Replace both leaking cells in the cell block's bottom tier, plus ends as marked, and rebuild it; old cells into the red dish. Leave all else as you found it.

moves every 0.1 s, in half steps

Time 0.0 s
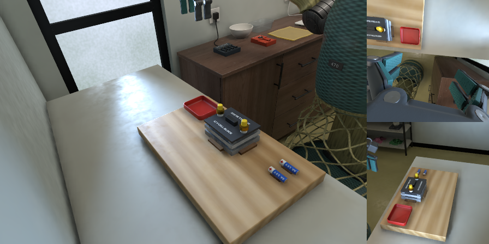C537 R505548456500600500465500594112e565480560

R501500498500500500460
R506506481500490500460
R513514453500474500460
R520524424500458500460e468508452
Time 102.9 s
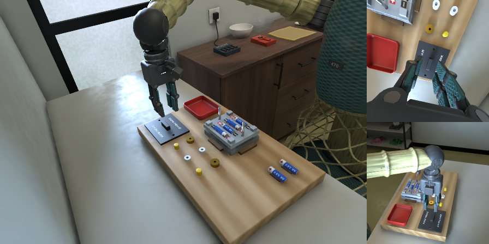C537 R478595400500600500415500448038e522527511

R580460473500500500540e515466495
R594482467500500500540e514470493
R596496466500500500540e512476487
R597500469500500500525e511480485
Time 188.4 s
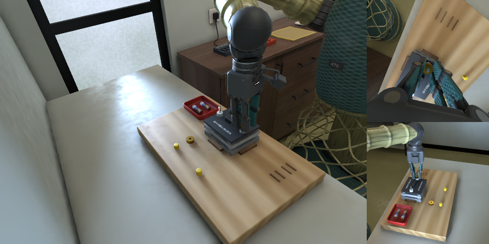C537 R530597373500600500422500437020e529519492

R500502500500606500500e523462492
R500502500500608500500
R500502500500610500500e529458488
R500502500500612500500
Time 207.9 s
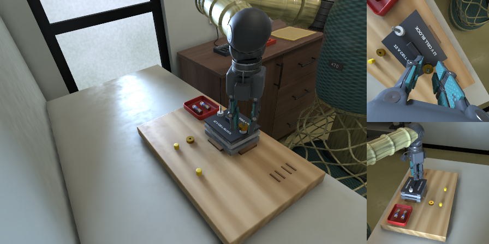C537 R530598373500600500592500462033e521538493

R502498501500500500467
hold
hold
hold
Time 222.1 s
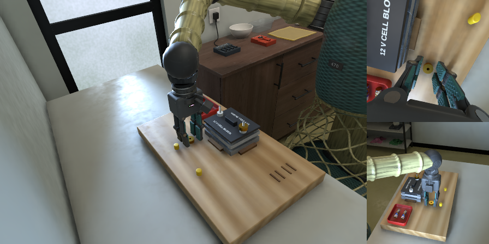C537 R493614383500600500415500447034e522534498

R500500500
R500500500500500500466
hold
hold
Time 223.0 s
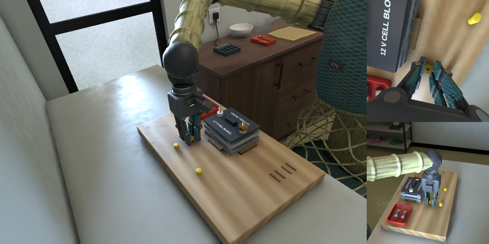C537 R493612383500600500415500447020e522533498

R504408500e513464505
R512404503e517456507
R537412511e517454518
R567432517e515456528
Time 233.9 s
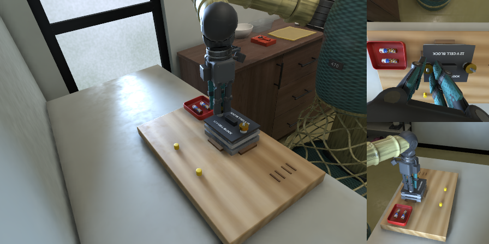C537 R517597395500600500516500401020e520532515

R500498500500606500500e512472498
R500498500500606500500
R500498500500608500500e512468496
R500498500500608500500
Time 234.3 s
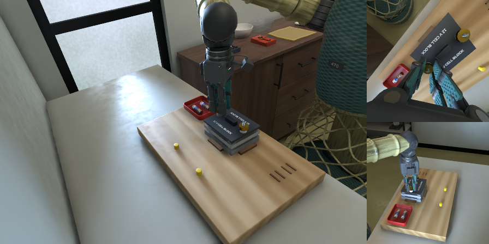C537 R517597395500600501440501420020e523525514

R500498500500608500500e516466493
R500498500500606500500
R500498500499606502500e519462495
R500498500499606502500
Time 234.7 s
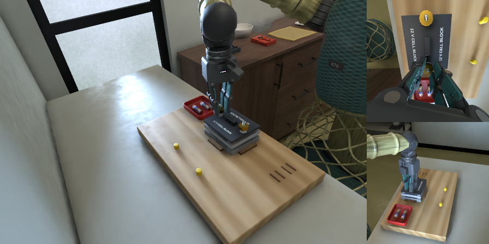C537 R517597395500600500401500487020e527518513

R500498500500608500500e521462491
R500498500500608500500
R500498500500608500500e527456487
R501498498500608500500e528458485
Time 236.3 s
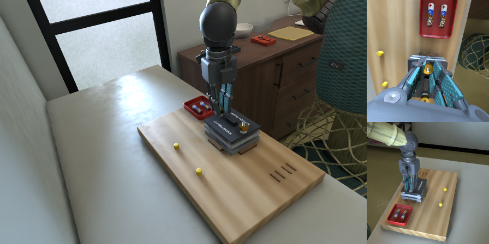C537 R517597395500600500595500532020e557482492

hold
R500498500500484500513e487506510
R500498500500464500500
R499498502500430500500e462528530
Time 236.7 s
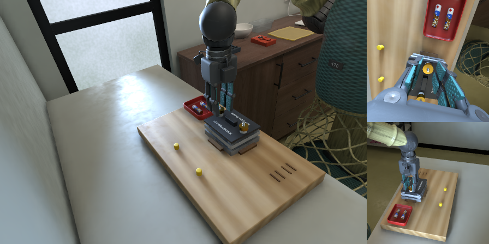C537 R517597395500600500587500550033e555483494

R500500500500398500500e447544541
R498498499500384500500e444550542
R500500500500382500500e448552537
R503500499500384500500e451552534
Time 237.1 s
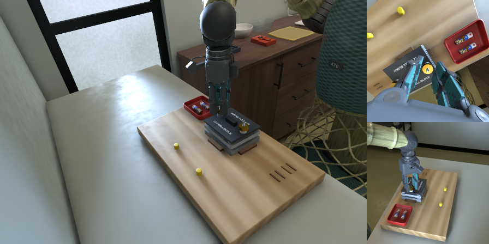C537 R517597395500600500519500598033e544493503

R500500500500386500500
R500500500500386500500e459550526
R500500500500388500500
R500500500500390500500e464550520
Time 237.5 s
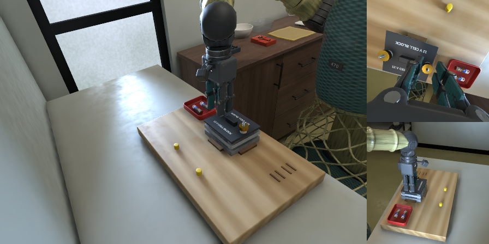C537 R517597395500600500438500579033e535504508

R500500500500390500500
R502502501500392500500e471546512
R503500499502394501500e474546511
R501500498500392500500
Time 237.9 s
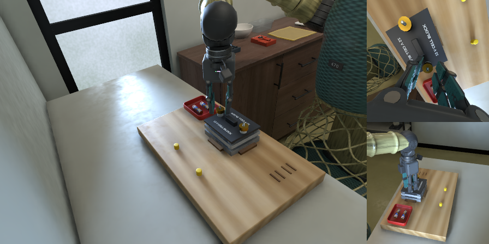C537 R517597395500600500400500509033e529514512

R500500500500392500500e479540509
R500500500500392500500
R500500500500394500500e480540507
R501500498500392500500
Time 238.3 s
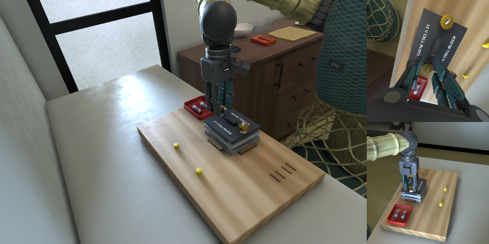C537 R517597395500600500425500434033e525522514

R502502501500394500500e483536504
R502500501500396500500e485536505
R500500500500396500500
R501500498500396500500e488530502
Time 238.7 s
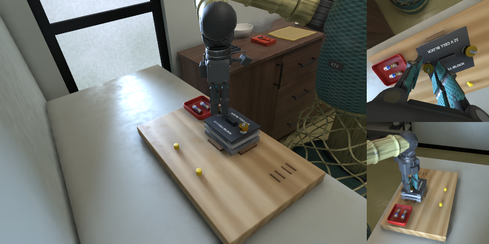C537 R517597395501600500494500400033e521529515

R501500498502398501500e488532502
R500500500500398500500
R500500500500398500500e490528503
R502500501499396502500e488534502
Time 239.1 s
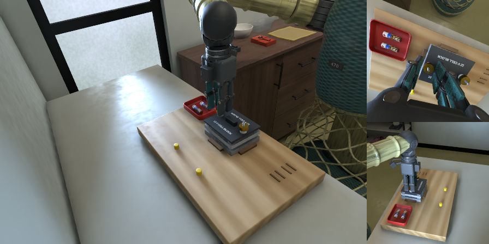C537 R517597395500600500565500424033e519535515

R503504499500400500500
R501502498500432500500
R501500498500472500500
hold
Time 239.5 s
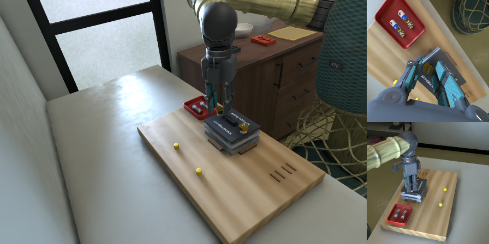C537 R517597395500600500590500456033e518539515

hold
R500500500500500500467
hold
hold
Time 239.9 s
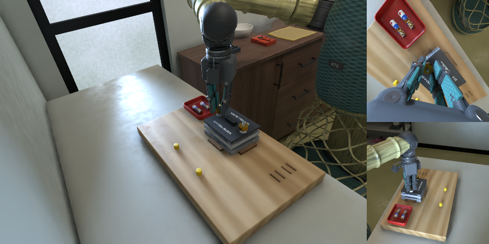C537 R517597395500600500590500456020e518539515

hold
R502500501500504500500
R502500501500536500500e501496498
R500500500500574500500
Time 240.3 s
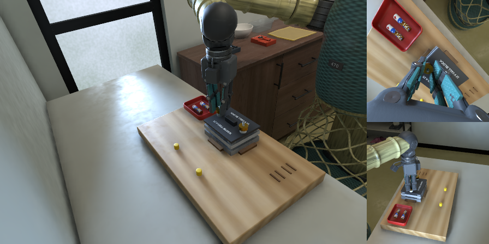C537 R517597395500600500580500440020e518539515

R500500500500596500500e507478499
R500500500500602500500
R500500500500604500500e510474497
R500500500500606500500e509476495
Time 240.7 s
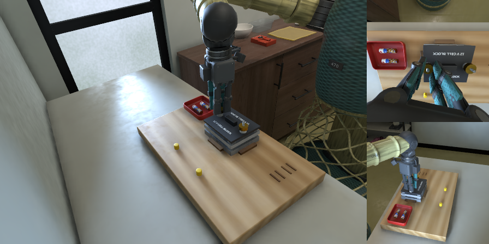C537 R517597395500600500516500401020e520533515

R500500500500606500500
R500500500500606500500e512468496
R500500500500606500500
R500500500500608500500e514468497
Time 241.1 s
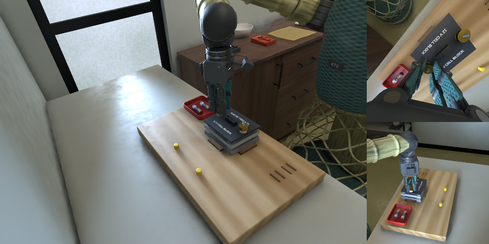C537 R517597395500600500440500420020e523526514

R500498500500608500500
R500500500500606500500e516466493
R500500500500606500500
R500500500500606500500e519462491
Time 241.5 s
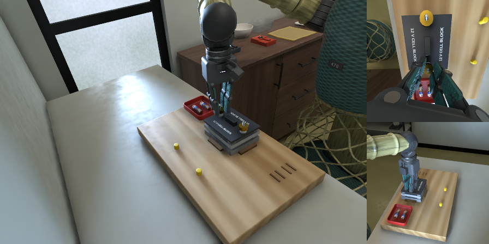C537 R517597395500600500401500487020e526518513

R500500500500606500500e519464491
R500500500500608500500e522462489
R500500500500608500500
R500498500500608500500e528456484
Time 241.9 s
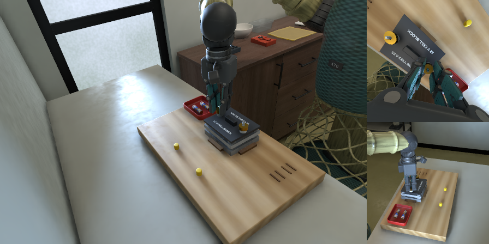C537 R517597395500600500422500563020e531509511

R500498500500610500500e528458484
R500500500500612500500e533454479
R501500498500612500500e536452476
R501500498500612500500e539452473
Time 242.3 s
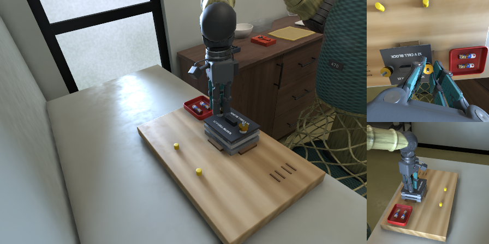C537 R517597395500600500495500600020e538500507

R501500498500612500500e543450470
R500500500502612501500e546450467
R500500500502614501500
R500500500502614501500e553452461
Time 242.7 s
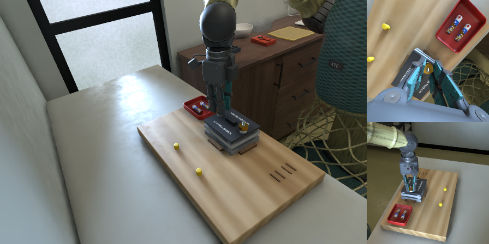C537 R517597395500600500572500570020e548489500

R500500500500610500500
R500500500500574500500
R501500498500530500500
hold
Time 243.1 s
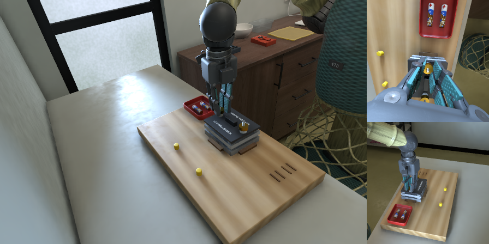C537 R517597395500600500595500532020e556483494

hold
R500498500502484501513e488508508
R500498500502464501500
R500498500500430500500e464530529
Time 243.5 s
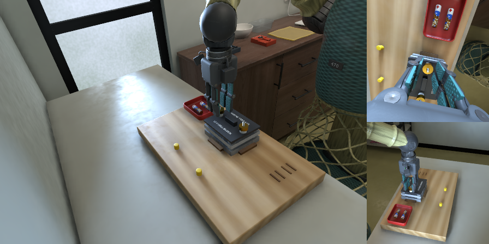C537 R517597395500600501587500550033e554484495

R500496500500398500500
R499500502500384500500e445550540
R500500500500382500500e445554540
R500500500500384500500
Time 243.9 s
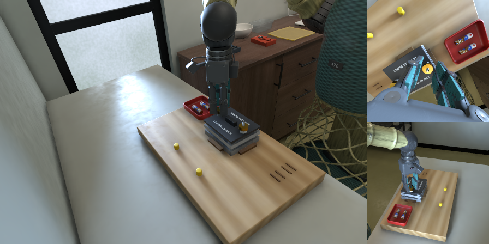C537 R517597395500600500518500598033e543494503

R500500500500388500500e456552527
R501500498500386500500
R500502500501386498500e461552521
R500500500502388501500e465550518
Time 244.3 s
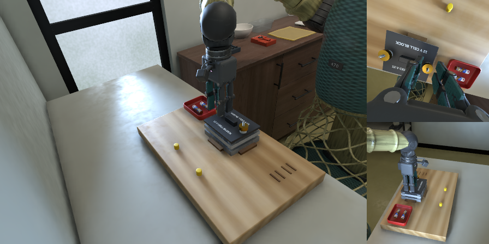C537 R517597395500600500438500579033e534505509

R500500500500392500500
R503500499500392500500e475542514
R501500498500392500500e476544512
R500502500500392500500e477544510
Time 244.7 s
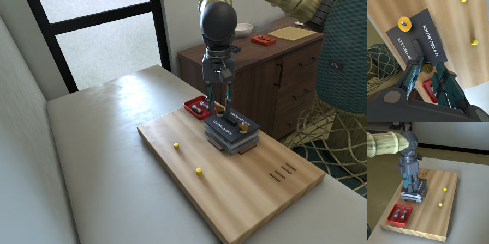C537 R517597395500600500400500509033e528515512

R500500500500394500500e479540509
R502500501502392501500e480538507
R502500501502392501500
R501500498500392500500e484536502
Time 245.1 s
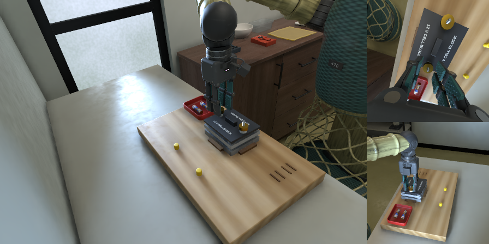C537 R517597395500600500425500434033e524522514

R501500498500394500500
R500502500500396500500e485536505
R500500500500396500500
R502500501500396500500e488534504
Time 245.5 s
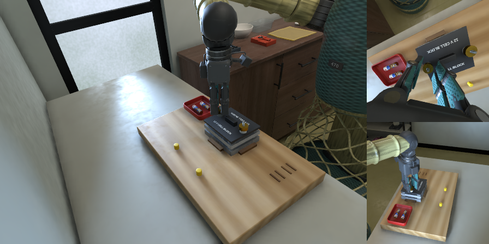C537 R517597395500600500494500400033e521530515

R500498500500398500500
R500500500500398500500e489530500
R501500498500396500500e489530500
R503504499500396500500e490530503
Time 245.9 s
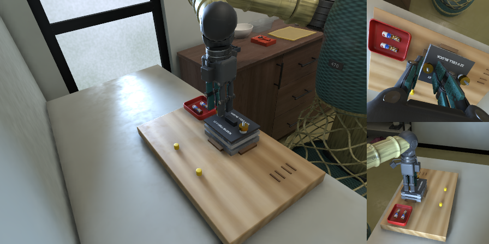C537 R517597395500600500565500424033e519536515

R500502500502400501500e493526497
R500502500502432501500
R503500499500472500500
hold
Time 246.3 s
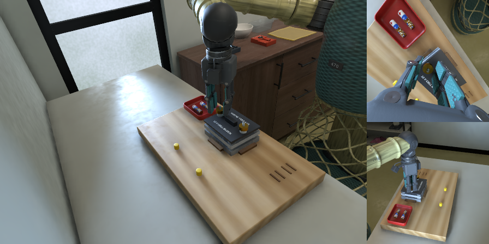C537 R517597395500600500590500457033e518540515

hold
R500500500500502500467
hold
R500500500
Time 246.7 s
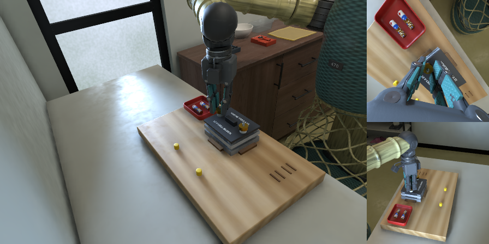C537 R517597395500600500590500456020e518540515

hold
R500500500500502500500
R500500500500534500500e502494501
R500500500500576500500
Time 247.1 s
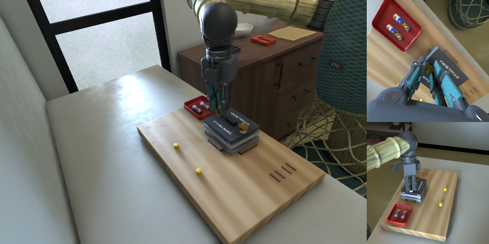C537 R517597395500600500580500440020e518539515

R500500500500596500500e507476499
R500500500500602500500e507478499
R500500500500604500500e508476501
R500500500500604500500
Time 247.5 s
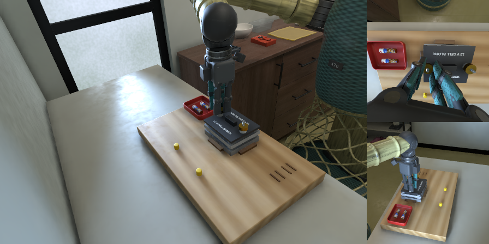C537 R517597395500600500517500401020e520534515

R500500500500606500500e512468498
R500500500500608500500e510474497
R500500500500608500500
R500500500500606500500e514466497
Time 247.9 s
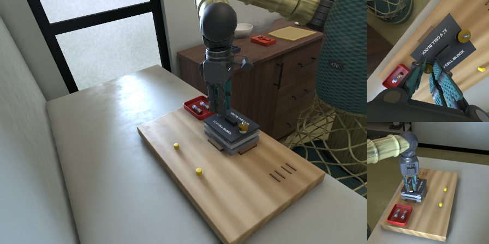C537 R517597395501600500441500419020e522527514

R500500500500608500500e514468497
R500500500500608500500e515466495
R500500500500608500500
R500500500500606500500e518462492
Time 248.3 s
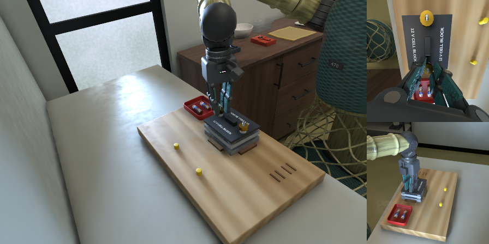C537 R517597395501600500401501487020e526519513

R500500500502606501500e519464491
R500500500502606501500
R500500500500608500500e524458488
R500500500500610500500
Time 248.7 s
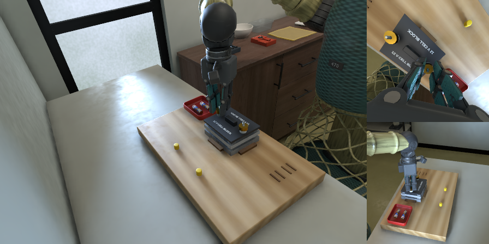C537 R517597395501600500422501563020e530511511

R500500500500610500500e530456484
R500500500502612501500e531456482
R500500500502612501500
R500500500500612500500e538450475
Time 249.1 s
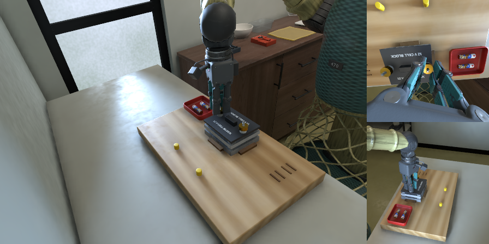C537 R517597395501600500494500600020e537501507

R501500498502612501500e539454473
R500500500502614501500
R500500500502614501500e549450466
R501500498502612501500
